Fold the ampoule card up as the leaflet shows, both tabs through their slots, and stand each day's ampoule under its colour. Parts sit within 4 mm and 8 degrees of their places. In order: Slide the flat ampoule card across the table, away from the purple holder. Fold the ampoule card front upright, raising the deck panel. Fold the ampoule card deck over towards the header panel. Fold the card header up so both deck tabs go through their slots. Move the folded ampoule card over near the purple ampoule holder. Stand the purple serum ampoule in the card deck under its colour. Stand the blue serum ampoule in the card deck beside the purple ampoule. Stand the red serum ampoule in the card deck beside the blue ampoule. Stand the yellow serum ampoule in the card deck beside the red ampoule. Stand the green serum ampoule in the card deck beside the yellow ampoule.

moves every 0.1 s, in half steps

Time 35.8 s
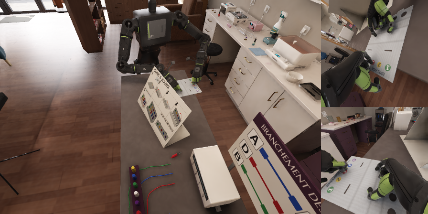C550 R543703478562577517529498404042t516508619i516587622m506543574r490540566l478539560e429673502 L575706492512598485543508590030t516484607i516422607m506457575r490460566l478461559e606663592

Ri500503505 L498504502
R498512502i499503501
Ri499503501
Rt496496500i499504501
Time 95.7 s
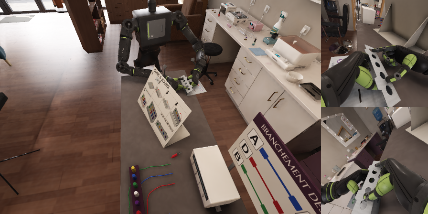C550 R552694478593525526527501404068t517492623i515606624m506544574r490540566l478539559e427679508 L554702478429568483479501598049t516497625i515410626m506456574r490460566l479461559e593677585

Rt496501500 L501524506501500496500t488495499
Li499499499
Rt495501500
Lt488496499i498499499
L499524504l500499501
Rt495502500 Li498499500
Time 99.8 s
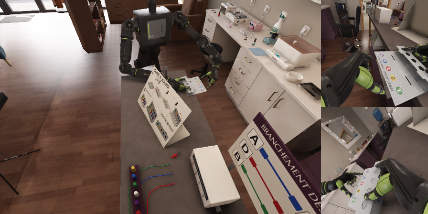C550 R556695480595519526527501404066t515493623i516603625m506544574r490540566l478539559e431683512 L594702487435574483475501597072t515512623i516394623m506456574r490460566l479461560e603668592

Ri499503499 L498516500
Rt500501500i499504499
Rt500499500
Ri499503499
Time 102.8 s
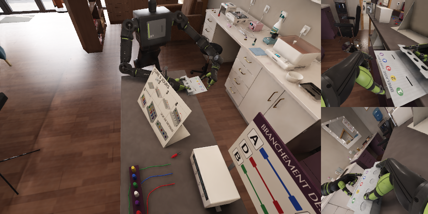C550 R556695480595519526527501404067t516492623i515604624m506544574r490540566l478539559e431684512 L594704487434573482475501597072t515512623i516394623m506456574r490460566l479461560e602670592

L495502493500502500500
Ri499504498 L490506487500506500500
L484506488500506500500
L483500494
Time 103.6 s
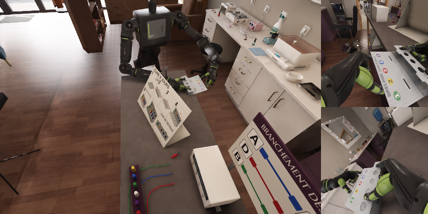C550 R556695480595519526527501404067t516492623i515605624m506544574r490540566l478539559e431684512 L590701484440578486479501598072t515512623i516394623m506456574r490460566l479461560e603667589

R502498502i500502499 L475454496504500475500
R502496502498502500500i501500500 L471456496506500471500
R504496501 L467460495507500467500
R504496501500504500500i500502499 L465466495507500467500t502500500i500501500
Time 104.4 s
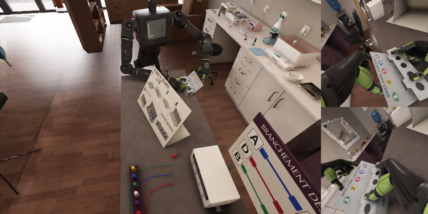C550 R558695479595520523523501403067t515491623i515602625m506544574r490540566l478539559e433685514 L578687481480598494479501598072t515512622i514395623m506456574r490460566l479461560e605658579

Rt501497500 L450496493502500500500t502499500
R503498504500500498500t500499500r500500501 L457506494498502514500t502498500
Ri500503499 L473506496496502525500t502497501i501502501
R503498504i499503499 L488506500494500529500t502497501i501504501
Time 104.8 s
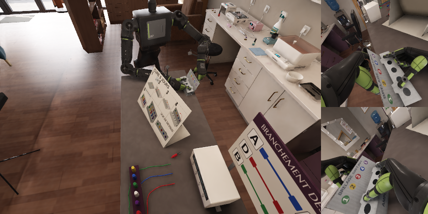C550 R558694479596519522522501402070t516488623i516604624m506544574r490540566l478539560e434686515 L570687479472596493479501598070t517510623i515394623m506456574r490460566l479461560e602661577

Rt499499500i499503499 L496504503497500521500i501505502
L498502502t500498500i501505501
Rm500499500 Lt499499500i501504501
Lt498501500i501504501
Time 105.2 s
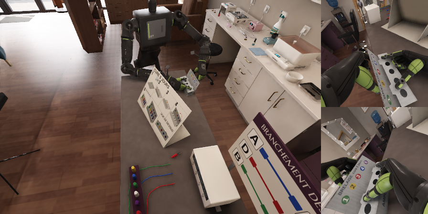C550 R558694480596519522522501403072t516488623i516606623m506543574r490540566l478539560e434686515 L569688479463593492478500598064t517508623i515401625m506456574r490460566l479461560e602662579

Lt498504500i501503501
Li501503501
Rt498500500i499500500 Li501503501
hold
Rr500500499
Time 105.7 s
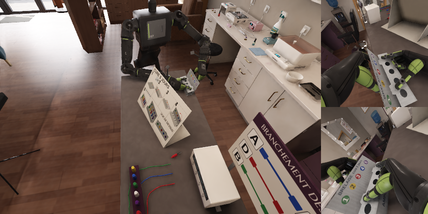C550 R558694480596519522523501403072t516488623i515606623m506544574r490540566l478539560e434686515 L569688479463593492478500598066t515512623i516405626m506456574r490460566l479461560e602662579

Rm500501500 Li500501500
hold
Rr499500500
Rt498500500
Ri499499500
hold
Rt497500499
Ri498499500r501500500
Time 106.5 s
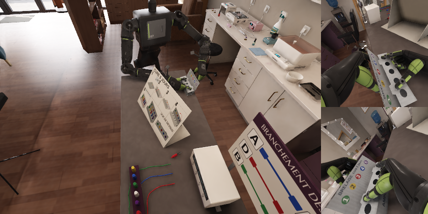C550 R558694480596519522522501403072t516488623i515606623m506544574r489540566l478539560e434686515 L569688479463593492478500598066t515512623i515405626m506456574r490460566l479461560e602662579

hold
Rt498500500
Rt497500500
Rt499500500
Rt497500500i499499500
hold
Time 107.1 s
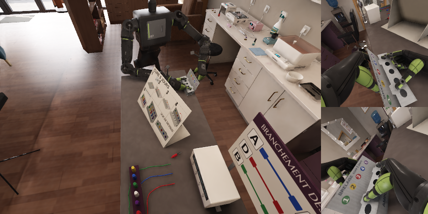C550 R558694480596519522522501403072t515487623i515606623m506544574r490540566l478539560e434686515 L569688479463593492478500598066t515512623i515405626m506456574r490460566l479461560e602662579

Rt496501500i500498500
Rr500501501
Ri500498501
Rt496501500i500497501
Rt495501500i500495502
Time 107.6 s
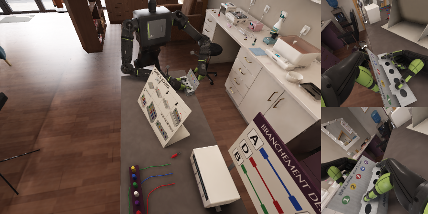C550 R558694480596519522522501403071t515488623i515604624m506544574r490541566l478539560e434686515 L569688479463593492478500598066t515512623i515405626m506456574r490460566l479461560e602662579

Rt496501500i500494502r499500500
Ri500494502
Rt497501499
Ri499496501
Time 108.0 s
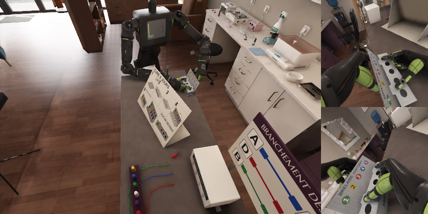C550 R558694480596519522523501403069t514487623i516599626m506544574r490541567l478539560e434686514 L569688479463593492478500598066t515512623i515405626m506456574r490460566l479461560e602662579

Ri499497500
Rt497501500i499498500m500499500r500499499
Rt499501501
Rt498502500
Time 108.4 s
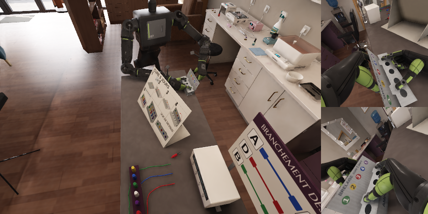C550 R558694479596519522522501403068t514487622i516598626m506543574r490540566l478539560e434686515 L569688479463593492478500598066t515512623i515405626m506456574r490460566l479461560e602662579

Rr501500500
hold
Rt498502500
Rt498503501
Rt498504501i499498500
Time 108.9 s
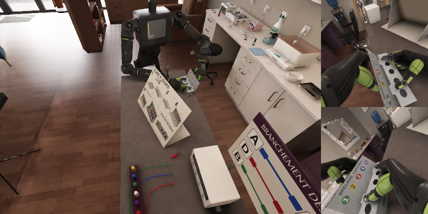C550 R558694480596519522523501403067t515488622i516598626m506543574r491540566l478539560e434686515 L569688479463593492478500598066t515512623i515405626m506456574r490460566l479461560e602662579

Rt498506501m500501500
Rt498506501
Rt498505501
Rt498503501i498498501r499500500
Rt498501500i498497501
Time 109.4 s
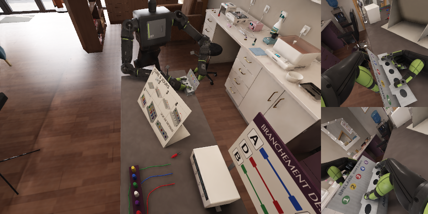C550 R558694480596519522523501403062t515493623i516597626m506544574r490540566l478539560e434686515 L569688479463593492478500598066t515512623i515405626m506456574r490460566l479461560e602662579

Rt498499499
hold
Ri499499500
Rt499500500r500501500
Ri499500500m500499500
Ri499501499
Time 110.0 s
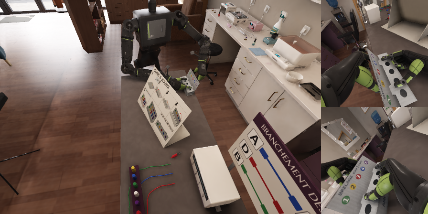C550 R558694480596519522522500403063t515492623i515597626m506544574r490540566l478539560e434686515 L569688479463593492478500598066t515512623i515405626m506456574r490460566l479461560e602662579

Rr500500501 Li501501501
Ri499502499
Rt500499500
Ri499501500 Li501500500
Ri499500500m500501500
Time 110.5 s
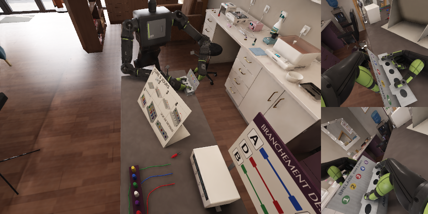C550 R558694480596519522523500403063t515492623i515598626m506543574r490540566l478539560e434686515 L569688479463593492478500598066t515512623i516405627m506456574r490460566l479461560e602662579

Rt500498500r501500500 Li500498499
Rt500497500 L496498501498500502500i500497499
Rt500497500 L488502502496500513500e501504510
R498500502502500498500t500498500i499499500 L482506503495500523500
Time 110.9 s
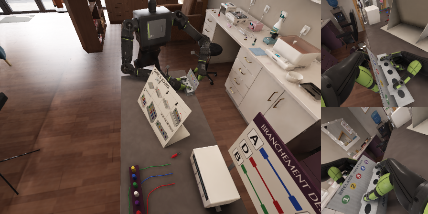C550 R558694479596519522522500403067t515489623i515598626m506544574r491540566l478539560e434686515 L568688479457590490478501598067t514512623i516402626m506456574r490460566l479461560e602663580

L480508503496500527500t501501500
R501500504502498500500r499500500 L480506503495500523500
R503500504501498506500i499499500m500499500e499482476 L486504502496500515500
R505502503498498512500i499498500 L490504503497502508500t503500500i502502501
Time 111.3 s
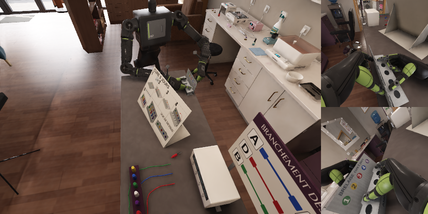C550 R558694479595522522522500402068t516488623i516598626m506543574r490540566l478539560e433685514 L565689479445583487478501598069t513513623i514401625m506456574r490460566l479461560e602666583

R502504502498498516500 L492502501499502506500t503500500
R500506502498498516500 L490502499499502506500t503500500
R498510502498498516500t498500500i497497501 L488502500499502506500i503503501
R498510502499498518500t498501500i497496501m500501500 L488502500501500506500
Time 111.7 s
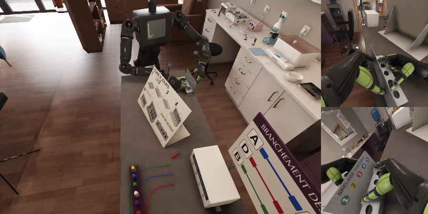C550 R557695479592533521522500403068t516487623i516597626m506543574r490540566l478539560e433679507 L564689479441580486478501598069t515513623i515401625m506456574r490460566l479461560e601667584

R501508504499498518500 L492502501501500506500
R500504502496498517500 L496500501499502506500
R500508502498500516500 L498500502499502504500t499500500
R498510502500500514500i497498500 L496500503499500504500
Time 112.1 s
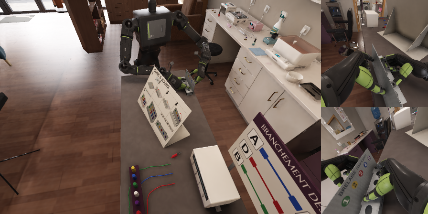C550 R557696479587544520522500403067t517487623i517596626m506544574r490540566l478539560e434674502 L564689479438577485478501598069t516513623i516401626m506456574r490460566l479461560e601668584

R498510502499498510500
Li501503501
R498510502503500504500t496501500i496499500
hold
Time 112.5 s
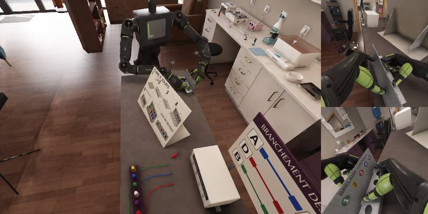C550 R557696480586547520523499403067t517488623i516596626m506544574r490540566l478539560e434673501 L564689479438577485478501597069t515513623i516401626m506456574r490460566l479461560e601668585

Ri496499499
Rt496501499i496500499
Rt495501499i495501499
Rt495502499 Li501502500
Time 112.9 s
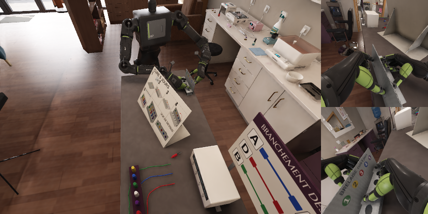C550 R557696480586547520523499403068t517488622i516597626m506544574r490540566l478539560e434672501 L564689479438577485478501597069t515513623i516401626m506456574r490460566l479461560e601668585

Rt495503500
Rt495505501i495500499
hold
R498512500r501500499 L498498500i501503501
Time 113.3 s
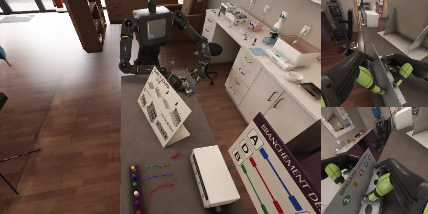C550 R557696480586546521524499403066t517489622i516598626m506544574r490540567l478539560e434672501 L563689479438577485478501597069t515513623i516401625m506456574r490460566l479461560e601668584

R500512502504500497500t494504501 L500498500i501504501
R505512505503500495500r500500499 L502498502
R507512507503500495500t494503500i495499500 Li501504501
R507512507503500495500i496498500 Li501504501
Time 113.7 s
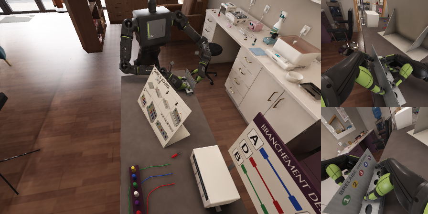C550 R558696480588543521524499403065t516491623i515598626m506544574r490541566l478539560e434674502 L564689479438577485478501597069t515513623i515402625m506456574r490460566l479461560e601668585

R507512505504500497500 Li501505501
R503512506504500497500t494503500
R499510504503500495500 L500500502
R492506503505500491500r500499500 L504500501t500499500i502505501
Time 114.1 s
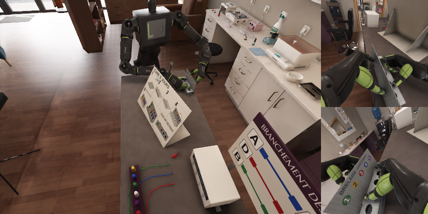C550 R558696480590539522524500403063t515492623i514597626m506544574r490540566l478539560e434676504 L564689479437577485478501598067t515513623i515405626m506456574r490460566l479461560e601668585

R490502501506500485500e488516516 L507500503
R488498502506500483500 L509498505i500498500
R490496501503500490500t497501500i498498500 Li499490498
R494498501501500496500i500499500 L500496502i499489497
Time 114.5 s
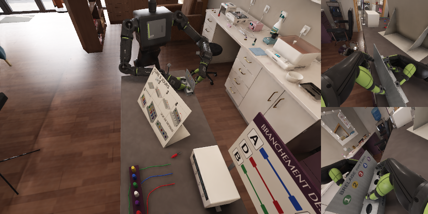C550 R557695480593530523524501403061t512494623i512596625m506544574r490540566l478539560e432679507 L566690480437577485478501598068t515512623i516400625m506456574r490460566l479461560e601668585

Rt500500501r500501500 Li499492498
Rt501499500i502499500
Rt502499500i502506500
Rt502496500i502509499
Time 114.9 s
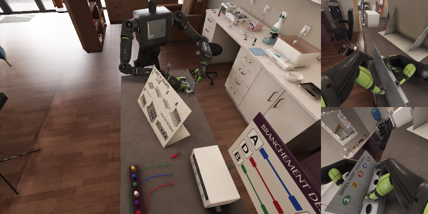C550 R557695480593530523524501403064t513493623i514600625m506544574r490540566l478539560e432679507 L566690480437577485478501598071t515512623i515394624m506456574r490460566l479461560e601668585

R496496503t502495500i501508499m500499500
Ri501504499
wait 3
Rm500501500
hold
hold
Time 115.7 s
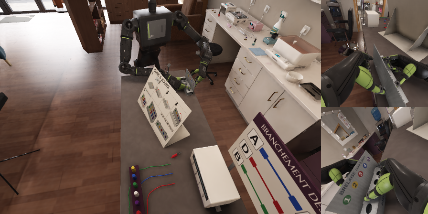C550 R557695480593530523524501403072t515488623i515606624m506544574r490540566l478539560e432679507 L566690480437577485478501598071t515512623i515395624m506456574r490460566l479461560e601668585

hold
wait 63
R482480499t500502501i499497501 L513482506502506498500t500498501i500502501
R465462495t500505501i499495501 L528468510503512493500t500496502i500504502
R454456493498502502500i500496501 L528462510500516488500t500491502
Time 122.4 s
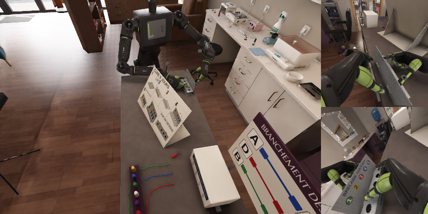C550 R552690479593530523523501403067t515491624i515601625m506544574r490540566l478539560e428677506 L570685481439579490484501599067t515509624i515398625m506456574r490460566l479461560e603665585

R451458495499504506500t500513502i500492502m500500499l501500499 L518464510497522482500t500494501i500504501
R446466502500510516500t500504501i500497501m500499500l501500500 L507466507497526476500t500492502i500506502l500500499
R445472510500514524500t500506502i500490502m500500499r500500499l500500499 L498472502496526474500t500483503i500516503m500500497r500500497l500500497
R443478514498516529500t500498499i500498499m500500501r500500501l500500501e469458480 L494474501494526475500t500500499i500499499m500500501r500500501l501500500
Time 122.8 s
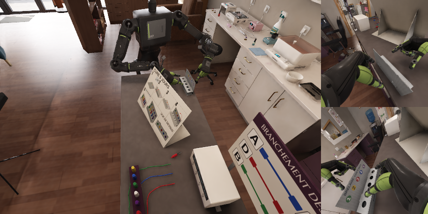C550 R540684479589543514515503401054t515499626i515593627m506544574r490540565l479539559e418669502 L572679482453588498504505600046t515494627i515410628m506456573r490460564l479461558e605659581

R442480515498516531500t500503499i500499499r500500501e475458481 L494476503494526475500i500495498m500500501r500500501l500500501
R442480515498516531500i500501499e482464485 L494476503494526475500t500508498
R443480514498516531500t500501499i500497500e488470486 L494476503494526475500t500500499i500501498
R444482516498518531500t500503500i500496500e496472484 L492476503494526475500t500497500i500503498
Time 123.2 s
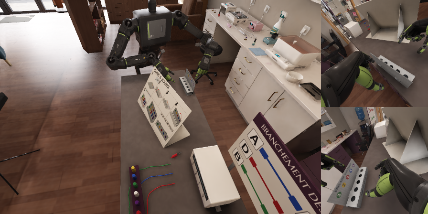C550 R527681481578563502501503400051t515501625i515592626m506544575r490540566l479539560e414661498 L572675483472596501525506597053t515501625i515409627m506456574r490460566l479461560e605655576

R446482516498518531500t500504500i500496500m500500499 L492476503495526477500t500497500i500504498
R455484513500514524500t500504500i500497500 L493476505495528477500t500496500
R467488509499510518500t500509500i500491500 L493480505493528477500i500505500
R479490505498506514500t500510500i500489500 L490482503491526477500t500496500
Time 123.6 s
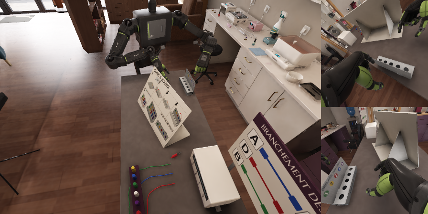C550 R517679483566575494491500400040t515509625i515584626m506544574r490540566l479539560e414657496 L571671483490599500545504589046t515496625i515414625m506456574r490460566l479461560e605650572

R487494506499504508500t500510500i500489500 L488484504489526477500t500496500i500505500
R495496505501502504500t500509500i500488500 L489488506487528480500t500496500i500503500
Rt500509500i500494500 L487492506485528482500t500491500i500505500
R500496500t500508500i500494500 L487496506486528484500i500509500m500500499l500500499
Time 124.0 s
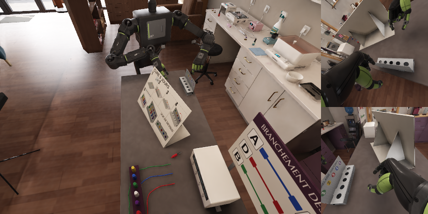C550 R516678483564577493490500401022t515521625i515572626m506544574r490540566l479539560e414656495 L569669483505599491563504577036t515489625i515419625m506456574r490460566l479461559e606649571

Rt501508498i501488497m500500499r500500499l500500499 L485498506484528484500t500498500i500504500m500500501l501500500
Rt500503500i500497500m500500501 L485500506482528486500t500498500i500502500m500500501
Rm500500501 L484502504480528487500t500497500i500503500m500500501l500500501
L484502504480530487500
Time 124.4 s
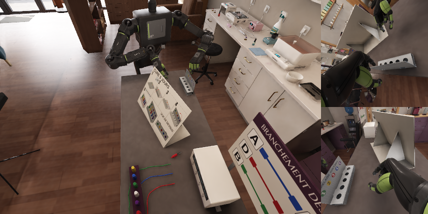C550 R516678483564577493490500401016t515525625i515568626m506543574r490540565l479539559e414656495 L566669483513596474579506561030t515485625i515425625m506457575r490460566l479461560e606650573

Rr500500501 L485502506482530488500t500496500i500505500m500500499
L485502506482528488500t500495500
L485504506480528487500t500495500
L485504506480528487500t500495500
